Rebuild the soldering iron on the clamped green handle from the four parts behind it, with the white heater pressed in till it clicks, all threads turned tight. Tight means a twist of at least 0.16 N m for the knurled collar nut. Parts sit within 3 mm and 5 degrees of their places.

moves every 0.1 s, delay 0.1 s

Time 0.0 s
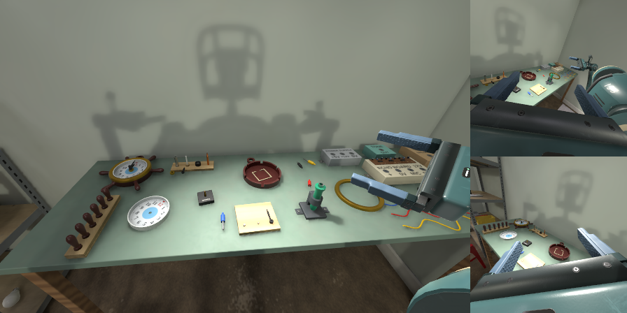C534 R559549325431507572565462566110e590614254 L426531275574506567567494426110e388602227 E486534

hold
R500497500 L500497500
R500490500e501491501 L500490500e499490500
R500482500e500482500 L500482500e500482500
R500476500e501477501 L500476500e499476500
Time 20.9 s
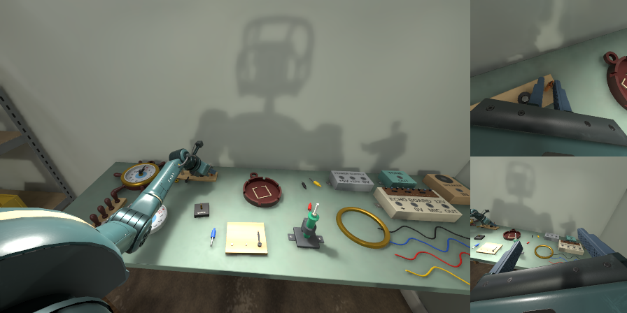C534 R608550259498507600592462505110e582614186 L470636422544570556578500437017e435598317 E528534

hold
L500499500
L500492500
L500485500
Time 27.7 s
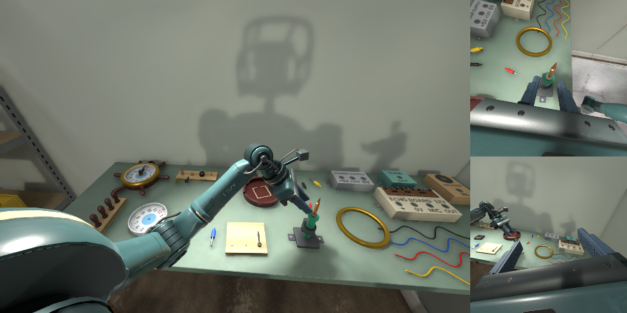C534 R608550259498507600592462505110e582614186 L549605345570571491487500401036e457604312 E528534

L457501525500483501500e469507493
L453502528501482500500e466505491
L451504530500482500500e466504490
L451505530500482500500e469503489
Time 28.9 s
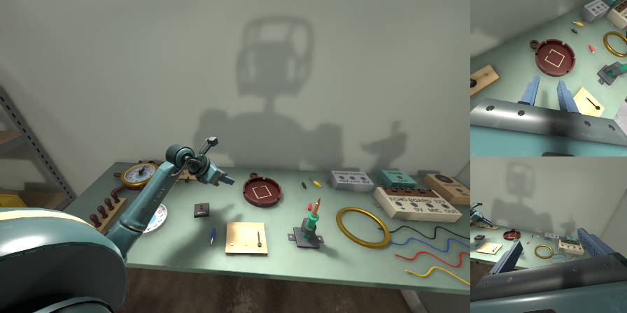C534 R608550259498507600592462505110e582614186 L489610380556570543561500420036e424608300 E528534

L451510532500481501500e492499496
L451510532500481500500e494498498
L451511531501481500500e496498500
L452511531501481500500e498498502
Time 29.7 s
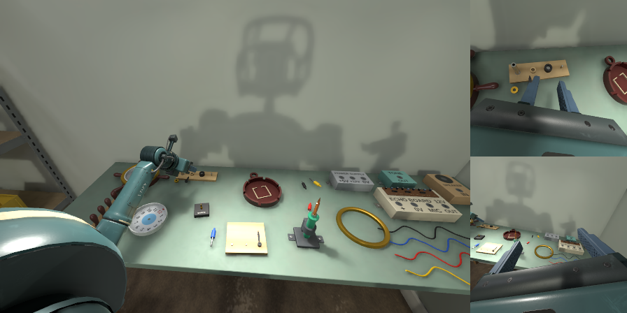C534 R608550259498507600592462505110e582614186 L445620408524571567594500466036e420605301 E528534

L471514522501492501500
L480514517500496501500
L487513514
L493511509
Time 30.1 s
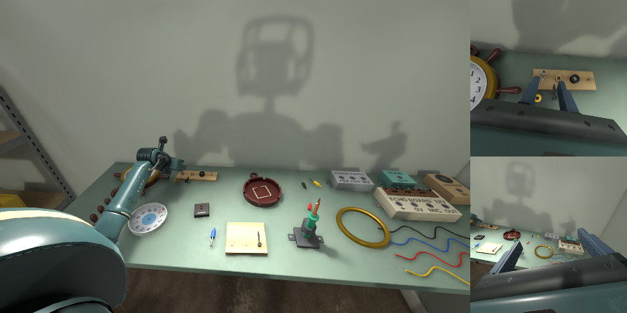C534 R608550259498507600592462505110e582614186 L434625416516570569597501476036e420603304 E528534

L497505504
hold
hold
L503508508501500500486
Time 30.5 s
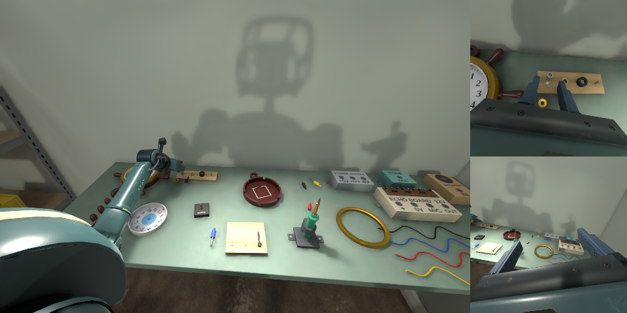C534 R608550259498507600592462505110e582614186 L432628418516571569597501477036e421602306 E528534

L505516516
L505517517
L503512512
L502506506
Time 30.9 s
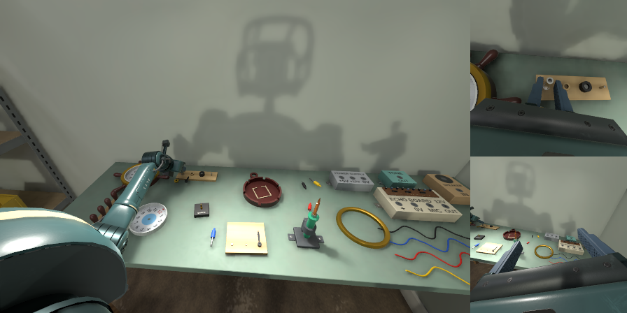C534 R608550259498507600592462505110e582614186 L434634424516570570597501477022e425600310 E528534

hold
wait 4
L499500500
hold
hold
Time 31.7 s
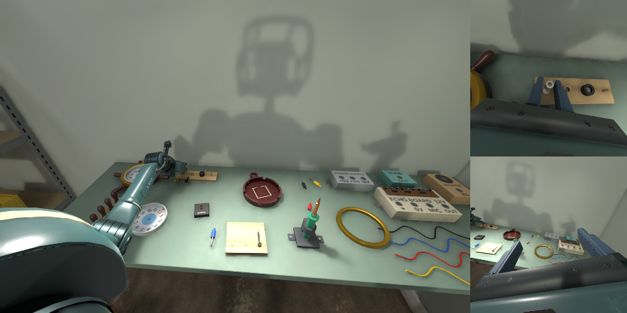C534 R608550259498507600592462505110e582614186 L434635425516570570597501477022e425600311 E528534

hold
L500500500500500499478
hold
L499500500500500500500
hold
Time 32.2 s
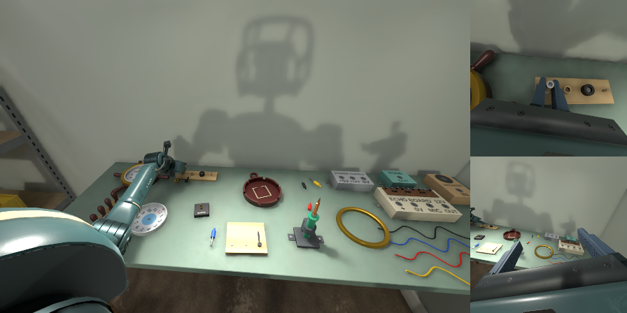C534 R608550259498507600592462505110e582614186 L434635425517570570597500477012e425600311 E528534

L500495500
L500487500e501499501
L501480499500501500500e500498502
L504477498500503500500
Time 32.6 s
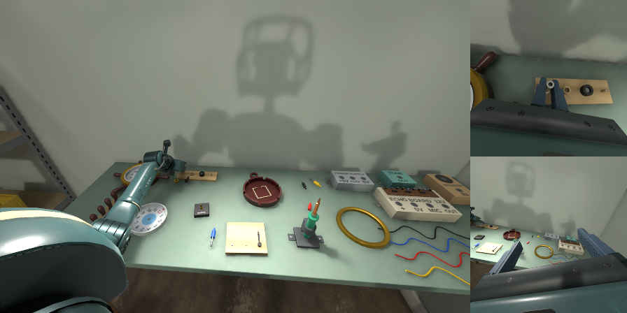C534 R608550259498507600592462505110e582614186 L434632425516570570597500477012e425600311 E528534

L510477494500506500500
L518478489500509500500
L528479483499512500500
L536478478499514500500
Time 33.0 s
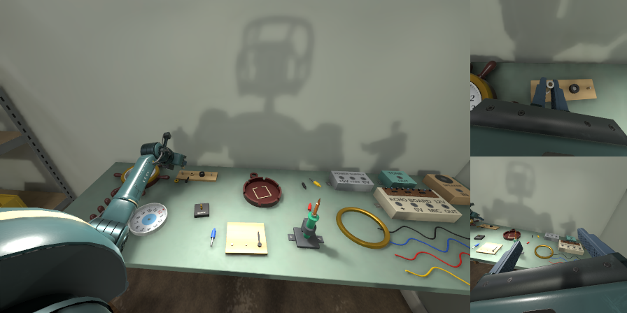C534 R608550259498507600592462505110e582614186 L438623422522570568595501469012e423599310 E528534

L541478474500516500500e499506494
L545479471500518499500e501506495
L547480469500519499500e502504497
L548481469500519500500e503502499
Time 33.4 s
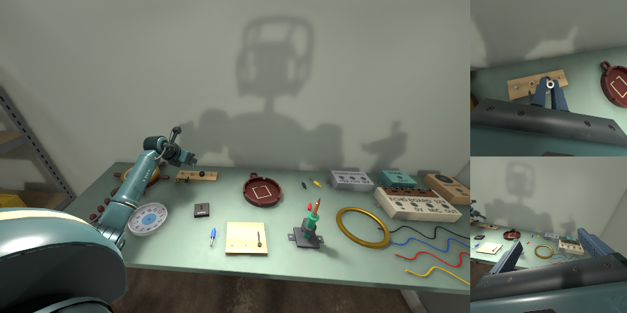C534 R608550259498507600593462505110e582614186 L454614412536570562586501449012e422601308 E528534

L549482468499519500500e506502501
L550483468499518499500
L549483468500519499500
L548483467500519500500
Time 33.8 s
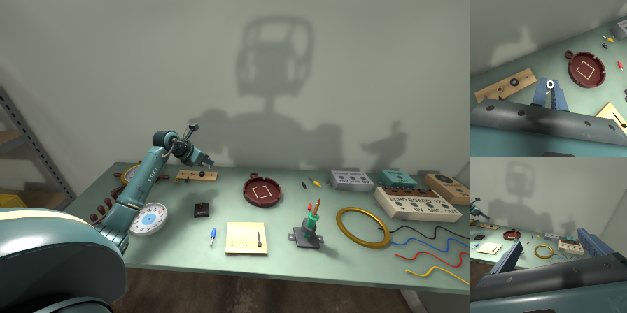C534 R608550259498507600593462505110e582614186 L475606399551570549569500428012e424602308 E528534

L548484467500519500500e515500507
L549484467499518500500e519500508
L549485466499519499500e521499509
L548486466500519500500e521497510
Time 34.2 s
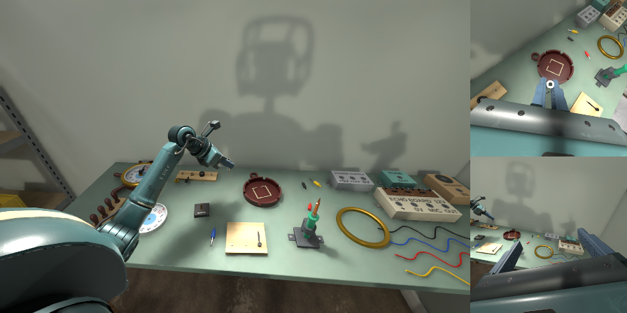C534 R608550259498507600592462505110e582614186 L496599385562570534547501412012e430602311 E528534

L547486467500518500500e523497510
L547486467500518500500e526496510
L547487466499519499500e529495510
L547488466499519499500e530494509
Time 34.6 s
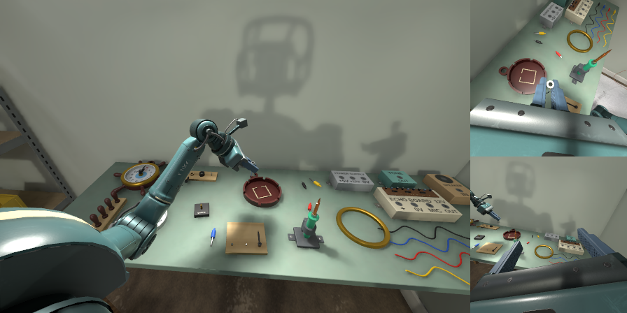C534 R608550259498507600593462505110e582614186 L516594371569571516522501402012e440600316 E528534

L546489467500518500500e532493508
L546489467500517500500
L543491469500515500500
L538493473500513499500
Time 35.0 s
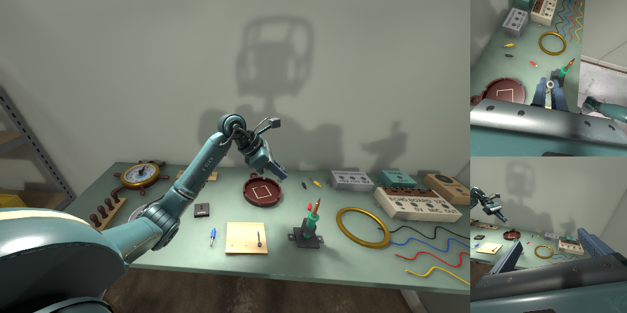C534 R608550259498507600592462505110e582614186 L536589357571571497496500400012e453597319 E528534

L534495476500509499500
L534496477e526498496
L530499480e523501494
L522505486e515503494
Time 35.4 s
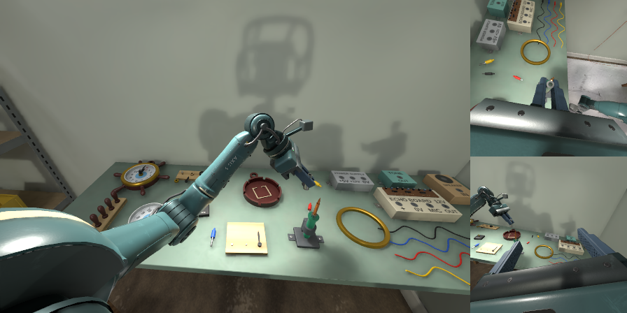C534 R608550259498507600592462505110e582614186 L554586345570570487482500402012e467595319 E528534

L512510492
L505512497
L501509499
L500505500
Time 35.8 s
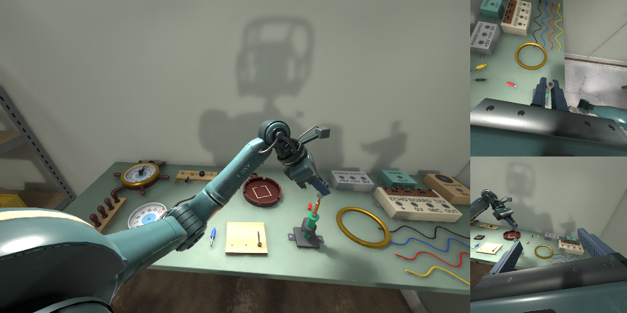C534 R608549259498507600593462505110e582614186 L558590342570570488482500402012e468596317 E528534

hold
hold
hold
L500502500
L500504500
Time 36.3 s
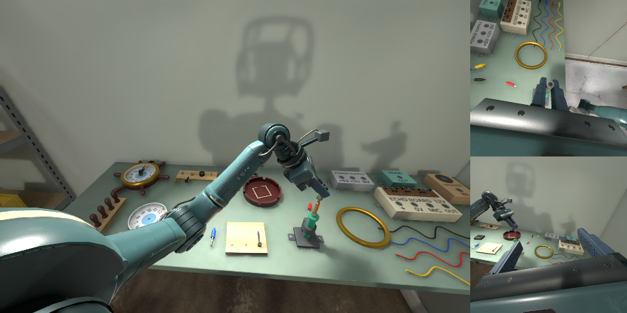C534 R608549259498507600592462505110e582614186 L558591342570570488482500402012e468597317 E528534

L500506500
L500507500
L500507500
L500506500
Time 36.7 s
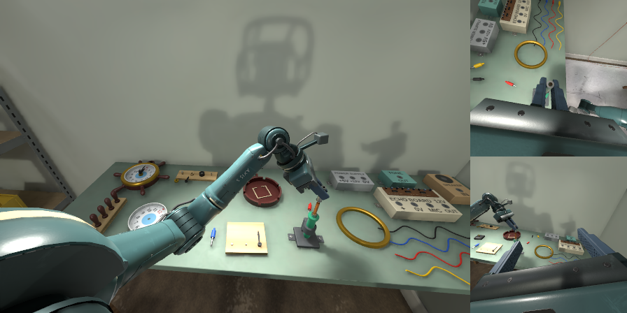C534 R608549259498507600592462505110e582614186 L558594342570570488482500402012e467598316 E528534

L500506500
L500506500
L500504500
hold
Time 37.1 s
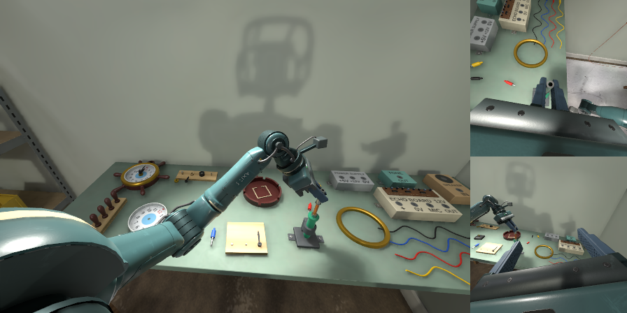C533 R608549259498507600592462505110e582614186 L559595342571570488482501402012e466599316 E528534

hold
L500501501
L500499501
L500498500
